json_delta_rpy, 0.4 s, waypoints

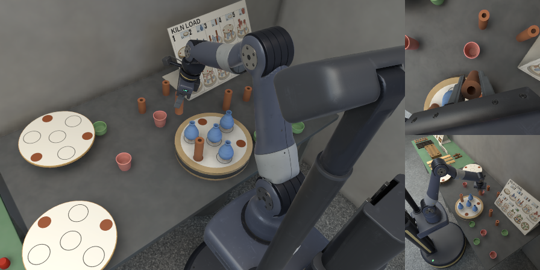R 558 -17 140, 17 20 -97, 76 -65 0, 29. Base. Camera -151 501 974, 48 -44 -75, -61 -79 7

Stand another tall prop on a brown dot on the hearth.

{"arm": {"position": {"x": -55.2, "y": -59.9, "z": -7.9}, "rotation": {"roll": -0.3, "pitch": 0.3, "yaw": -8.6}, "grip": 0.21}, "base": {"forward": -0.1, "left": 0.1, "turn_left": 0.0}}
